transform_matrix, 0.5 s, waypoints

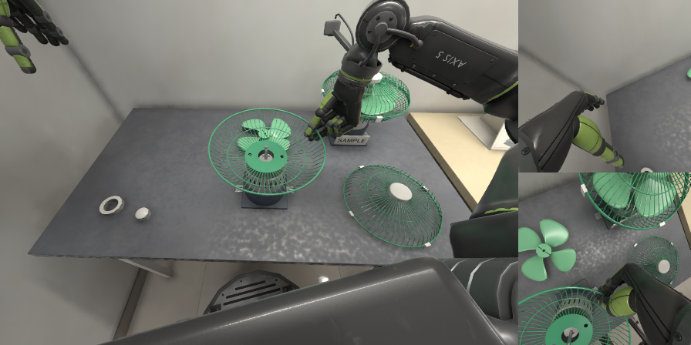R 404 -215 177, -12 68 -72, 14 -71 -69, 0, tips 15 41 124, 24 50 126, 7 52 125, -10 43 56, -22 42 51. L 526 262 352, 0 0 -100, -100 0 0, 96, tips 15 12 123, 21 -106 124, 4 -106 125, -13 -107 122, -28 -104 102. Base. Camera 94 -17 481, 58 -13 -80, -22 -98 0
right matrix: 0.983 0.143 -0.116 0.404 0.183 -0.708 0.682 -0.215 0.015 -0.691 -0.722 0.177; gripper: 0.000; thumb: 0.015 0.041 0.124; index: 0.024 0.050 0.126; middle: 0.007 0.052 0.125; ring: -0.010 0.043 0.056; little: -0.022 0.042 0.051
left matrix: 0.000 -1.000 -0.002 0.526 -1.000 0.000 0.000 0.262 0.000 0.002 -1.000 0.352; gripper: 0.096; thumb: 0.015 0.012 0.123; index: 0.021 -0.106 0.124; middle: 0.004 -0.106 0.125; ring: -0.013 -0.107 0.122; little: -0.028 -0.104 0.102
base: 0.000 0.000 0.000

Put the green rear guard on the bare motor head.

right matrix: 0.985 0.128 -0.118 0.404 0.174 -0.709 0.683 -0.215 0.004 -0.693 -0.721 0.171; thumb: 0.025 0.089 0.089; index: 0.015 0.023 0.110; middle: 0.004 0.030 0.111; ring: -0.011 0.042 0.056
left matrix: 0.000 -1.000 -0.001 0.526 -1.000 0.000 -0.001 0.263 0.001 0.001 -1.000 0.352
